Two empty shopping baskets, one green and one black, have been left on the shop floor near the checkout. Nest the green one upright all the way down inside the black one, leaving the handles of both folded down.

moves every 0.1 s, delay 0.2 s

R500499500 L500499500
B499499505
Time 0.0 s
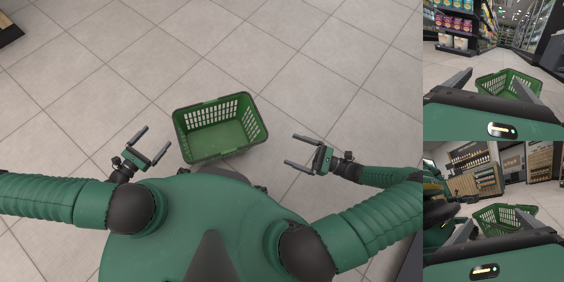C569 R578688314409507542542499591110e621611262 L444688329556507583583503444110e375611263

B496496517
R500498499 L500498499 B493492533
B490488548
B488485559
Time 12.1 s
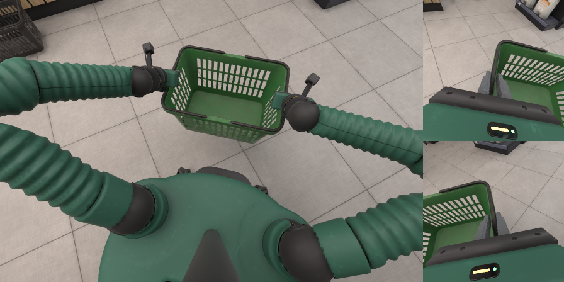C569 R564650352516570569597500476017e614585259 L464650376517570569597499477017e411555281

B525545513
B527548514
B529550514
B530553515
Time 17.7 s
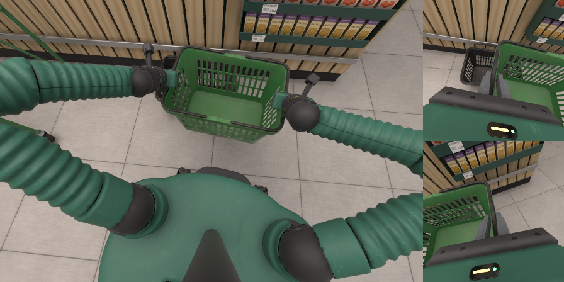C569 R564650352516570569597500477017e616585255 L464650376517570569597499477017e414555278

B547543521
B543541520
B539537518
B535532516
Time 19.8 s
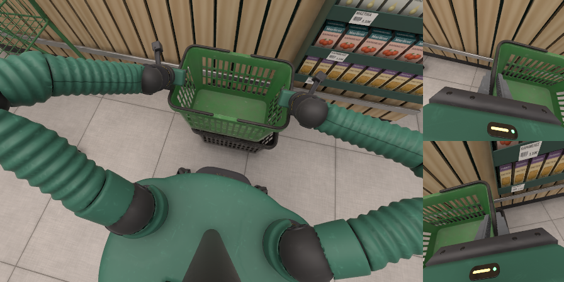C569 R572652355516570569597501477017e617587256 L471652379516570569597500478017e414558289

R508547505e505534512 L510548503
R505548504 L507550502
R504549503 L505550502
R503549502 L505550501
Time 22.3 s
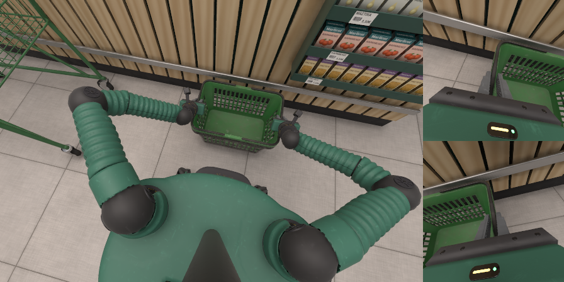C569 R584715363516570569597501477017e618631263 L483715386517571569597499477017e414616321

R500498500500500500528 L500499500500500500528
hold
hold
R500499499
R500497499500500499509 L500496499500500500509
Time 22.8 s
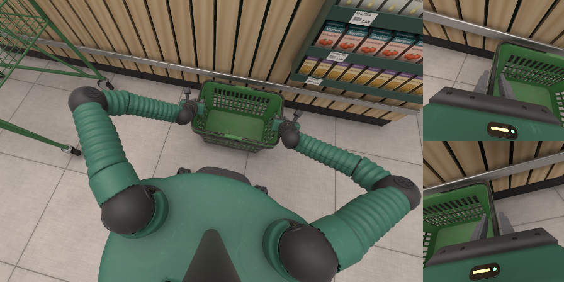C569 R584714363516570569597501477038e618631263 L483715387517570569597499477035e414616322

R499488499 L500488498501500501500
R499478498500500499515 L500478497501500501515
R499468494 L499468494
R498461490500500500516 L498461490500500500517
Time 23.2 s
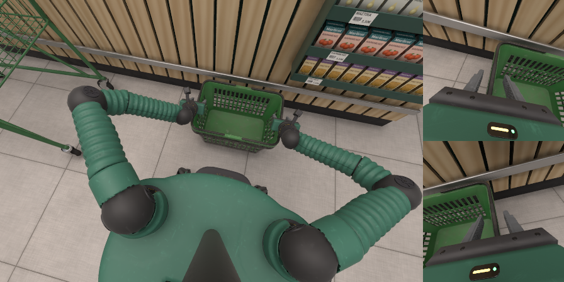C569 R583713363516570569597500477054e619630263 L483713386516570569597500477054e414615321

R496460484 L496460484
R495462479500500500517 L495462479500500500517
R494466474 L494467474
R493470471500500500512 L493471471500500500512
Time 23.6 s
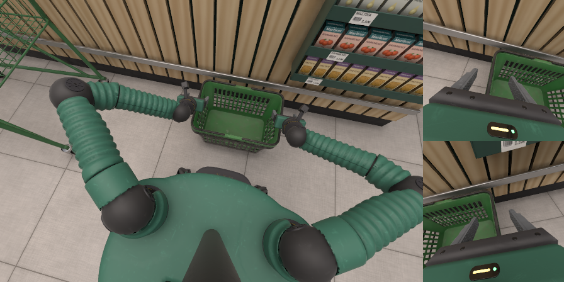C569 R582696357516570569597500477090e622616258 L482696381516570569597500477091e410599317

R493477472 L493477471
R495483476 L494483476
R497491486 L497491486
R499496495
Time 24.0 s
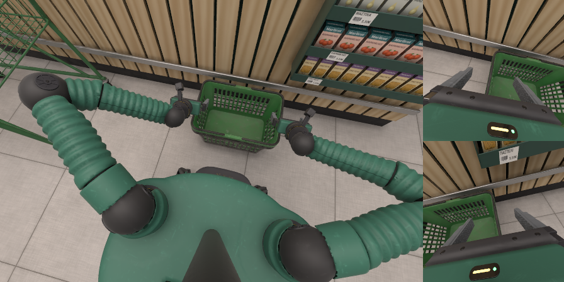C569 R580686347516570570597500477110e624610252 L480686371516570570597500477110e407591312

hold
hold
hold
hold
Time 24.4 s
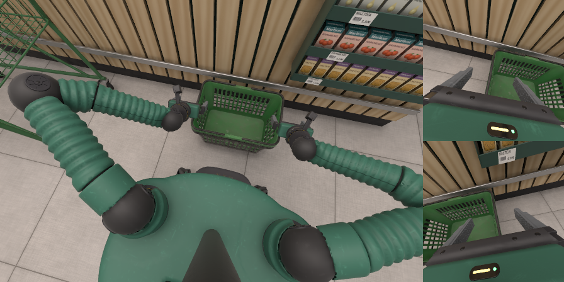C569 R579684344516570569597500477110e624608250 L479684367516570569597500477110e406589310

R500497500 L500498500
hold
hold
hold
hold
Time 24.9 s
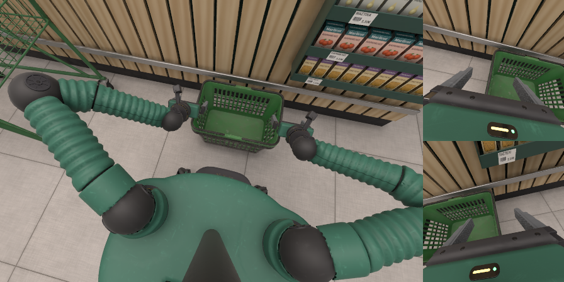C569 R579684344516570569597500477110e624608250 L479684367516570569597500477110e406589310

hold
hold
hold
hold
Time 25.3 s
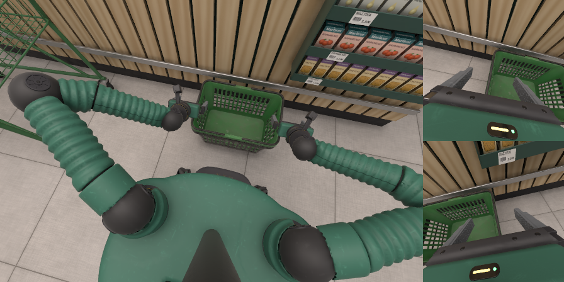C569 R579684344516570569597500477110e624608250 L479684367516570569597500477110e406589310

hold
hold
hold
hold
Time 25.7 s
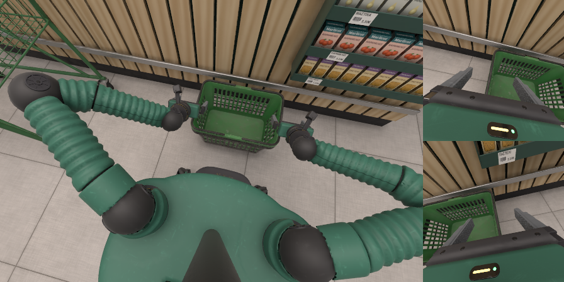C569 R579684344516570569597500477110e624608250 L479684367516570569597500477110e406589310

done
